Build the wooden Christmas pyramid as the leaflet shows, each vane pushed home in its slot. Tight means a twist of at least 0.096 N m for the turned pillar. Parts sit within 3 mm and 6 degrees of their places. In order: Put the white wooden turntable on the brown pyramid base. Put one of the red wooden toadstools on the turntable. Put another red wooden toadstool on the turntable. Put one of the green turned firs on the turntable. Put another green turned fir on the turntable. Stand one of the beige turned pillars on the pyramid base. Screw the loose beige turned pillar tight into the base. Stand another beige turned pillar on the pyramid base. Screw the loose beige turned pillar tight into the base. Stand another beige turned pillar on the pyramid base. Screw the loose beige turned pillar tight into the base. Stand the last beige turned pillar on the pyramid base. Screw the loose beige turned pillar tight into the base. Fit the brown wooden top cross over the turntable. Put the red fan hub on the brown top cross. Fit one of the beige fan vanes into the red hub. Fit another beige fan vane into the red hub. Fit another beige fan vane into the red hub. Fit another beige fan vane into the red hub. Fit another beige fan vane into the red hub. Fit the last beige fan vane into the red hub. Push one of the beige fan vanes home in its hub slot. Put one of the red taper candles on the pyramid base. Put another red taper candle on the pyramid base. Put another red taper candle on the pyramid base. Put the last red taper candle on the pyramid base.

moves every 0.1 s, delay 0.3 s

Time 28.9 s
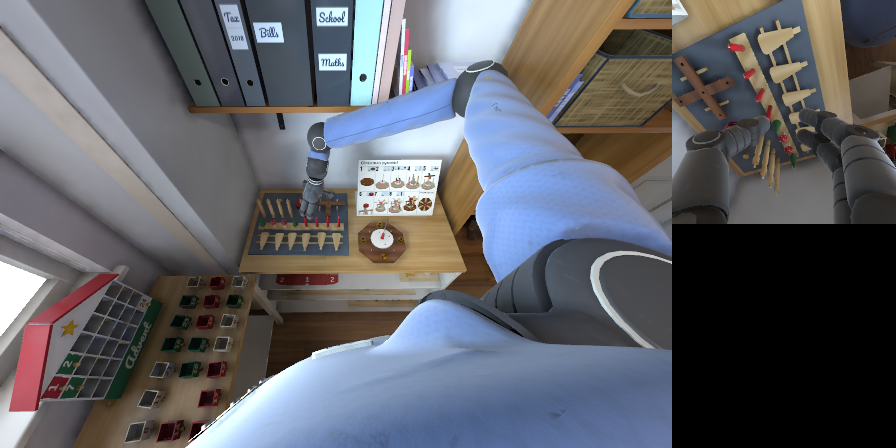C554 R472690407483598504458496410037t500470677i515528678m485529678e584561390 E477553

R453535517504504503500e454528498
R464538513504503503500e462528496
R474537509504502502500
R486533505
R493528502503500501500
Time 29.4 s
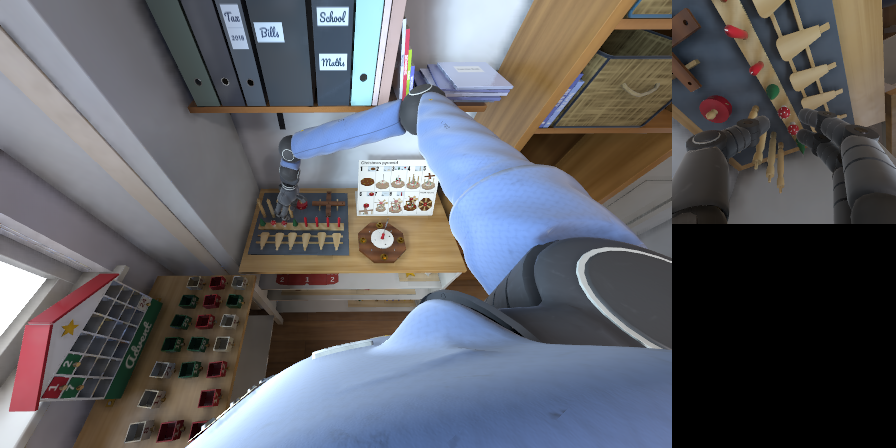C554 R443706418480598508450497414037t500470677i515528678m485529678e556575391 E477553

R499520501
R500513499
R500506499501500500500
hold
hold
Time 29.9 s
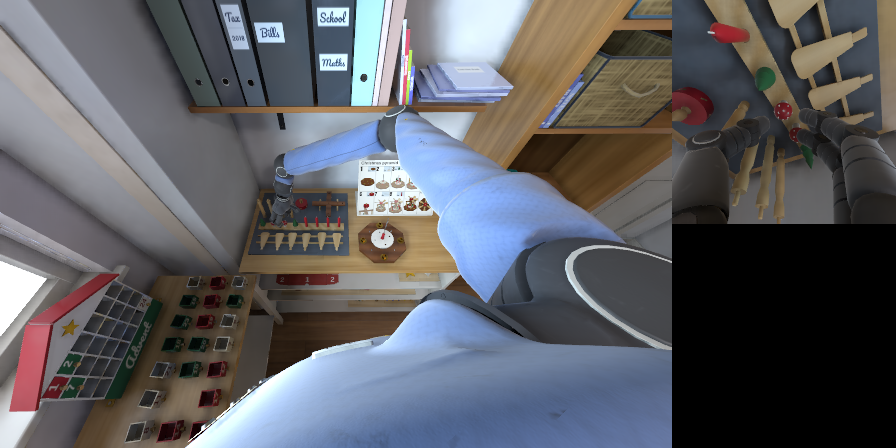C554 R435723421478597512449499414037t500470677i515528678m485529678e546586389 E477553

hold
hold
R501506500
R501512500
R501514500
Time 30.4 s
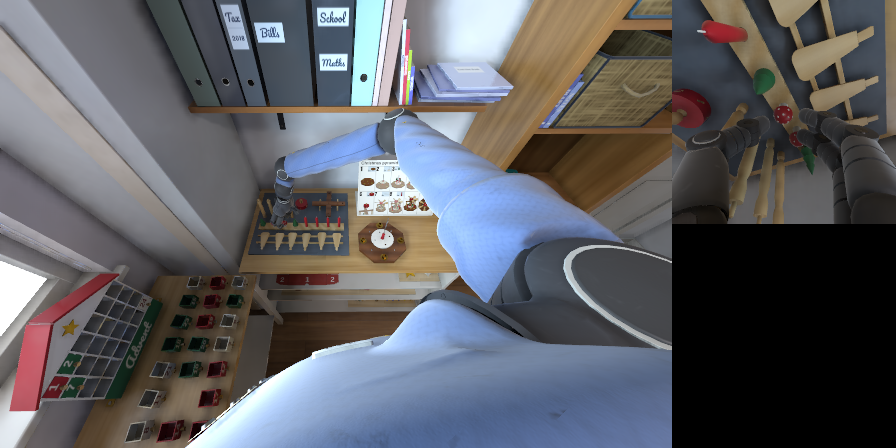C554 R435725421478597513449500414037t500470677i515528678m485529678e546587389 E477553

R500509500
R500504500
R500500499t500504500i500496500m500495500
Rt500505500i500495500m500494500
Rt500505500i500495500
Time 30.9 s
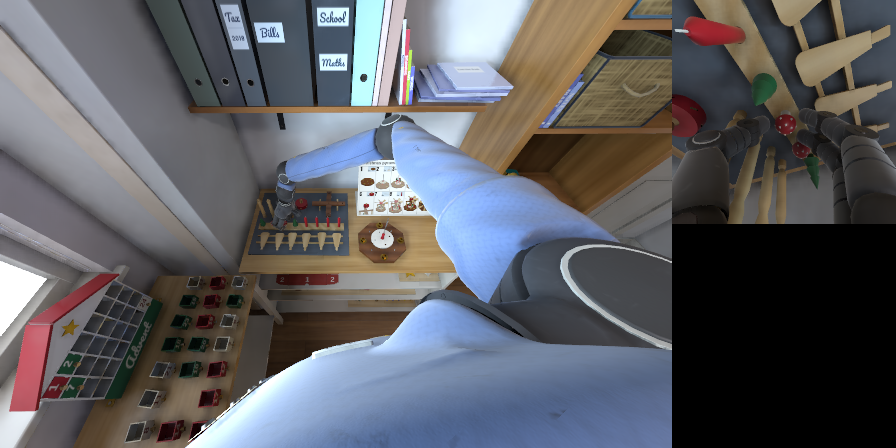C554 R436731422478597513449500414037t500470677i515528678m485529678e544591387 E477553

Rt500505500i500495500m500494500
Rt500505500i500495500m500494500
Rt500505500i500495500m500494500
Rt500501500i500495500m500499500
Rt500502499i500499499m500498499
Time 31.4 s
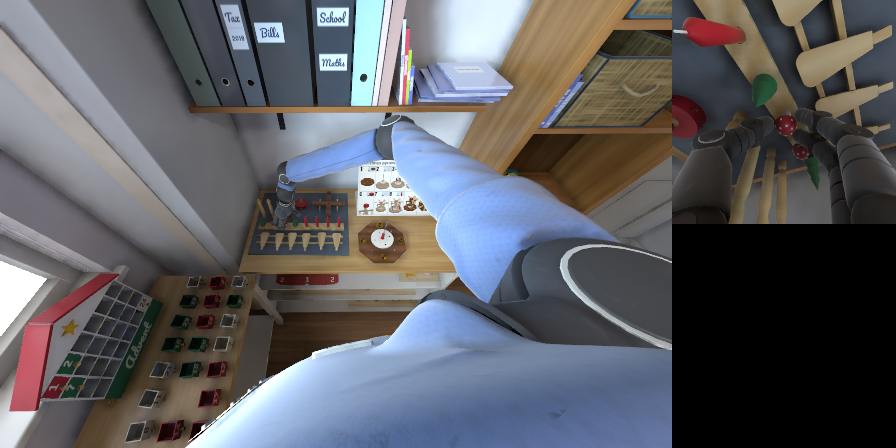C554 R436731422478597513449500414024t500476677i515522678m485522678e544591387 E477553

Rt500505498i500498499m500496498
Rt500508497i500496498m500493498
Rt500507498i500496499m500494498
hold
R500497498
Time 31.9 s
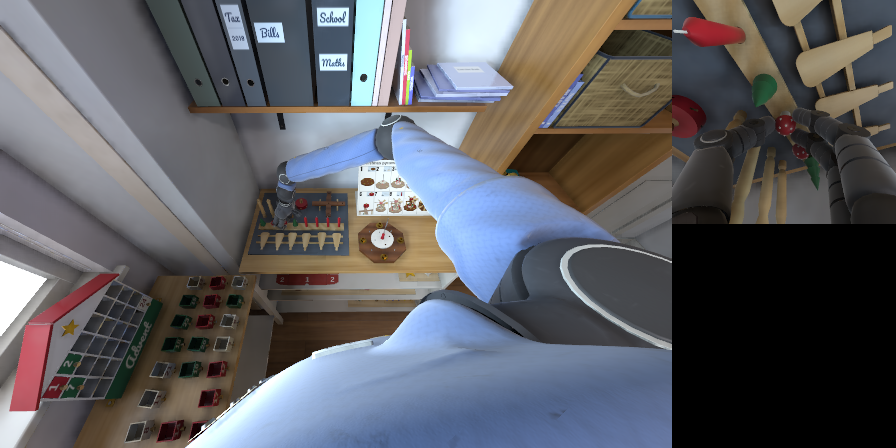C554 R436731422478597513449500414020t500478677i515520678m485520678e544591387 E477553

R500493498e498497501
R500487499e500493502
R502479498500502500500e505489503
R507472496500503500500i500496499m500494498e513486504
R520467490499503501500t500507498e529483505
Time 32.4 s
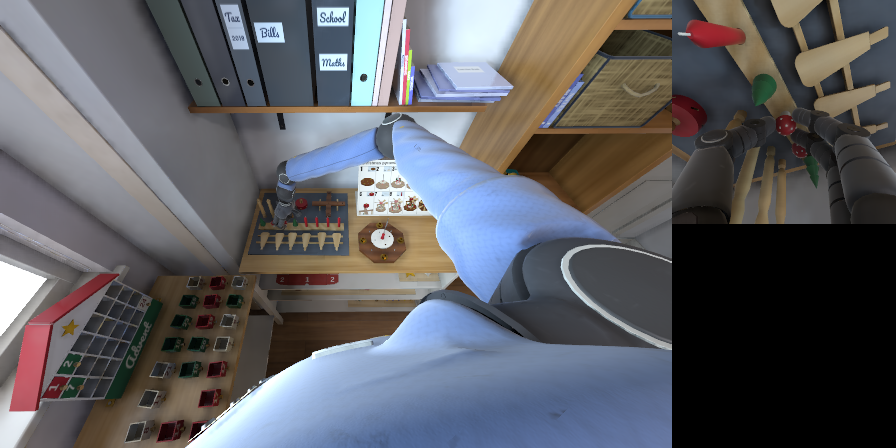C554 R436729422478597513449500414019t500478677i515520678m485520678e545590388 E477553

R535467483499503501500i500495498m500493498e545483504
R548472478t500508497e556485501
R554480473500501501500e558486498
R557486471
R558490470
